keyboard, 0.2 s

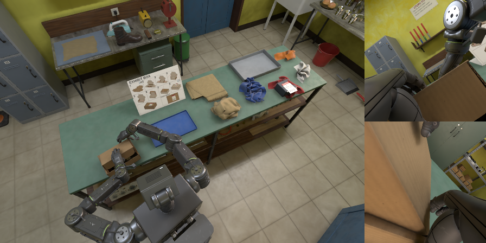R -429 1294 645, -6 100 7, -96 -4 -29, 81, tips 12 -11 103, 18 89 104, 3 89 105, -11 90 102, -23 85 87. L -423 1222 506, -14 83 54, 49 53 -69, 61, tips 11 -4 105, 18 -77 106, 4 -79 105, -10 -76 102, -23 -77 91. Base. Camera 2177, -1 85 53, 100 1 0

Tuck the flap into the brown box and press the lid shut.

L> x19 thumb -1 -3 0 index 0 1 0 middle 0 1 0 ring 0 1 0 little 0 2 1
